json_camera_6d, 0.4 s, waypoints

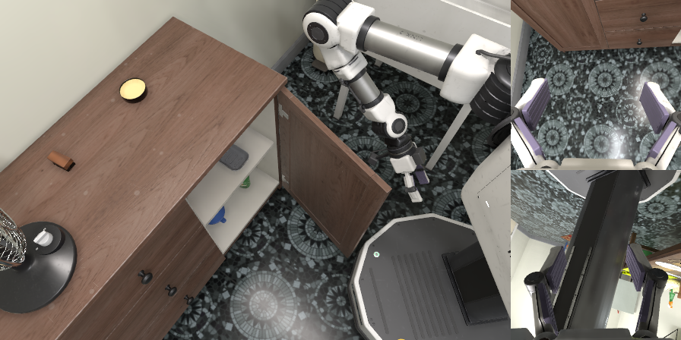R 457 53 1041, 51 78 35, 52 -61 60, 67. L -39 471 620, -62 9 78, 58 -61 54, 96. Camera 1638, -8 -44 -90
{"right": {"position": [0.457, 0.053, 1.041], "rotation": [-0.683, 0.127, 0.720, 0.519, -0.609, 0.600], "gripper": 0.067}, "left": {"position": [-0.039, 0.471, 0.620], "rotation": [-0.524, -0.786, -0.328, 0.581, -0.612, 0.537], "gripper": 0.096}}

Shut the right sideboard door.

{"right": {"position": [0.417, 0.068, 1.028], "rotation": [-0.918, 0.047, 0.394, 0.381, -0.178, 0.907], "gripper": 0.067}, "left": {"position": [-0.039, 0.471, 0.620], "rotation": [-0.523, -0.786, -0.329, 0.581, -0.612, 0.537], "gripper": 0.096}}
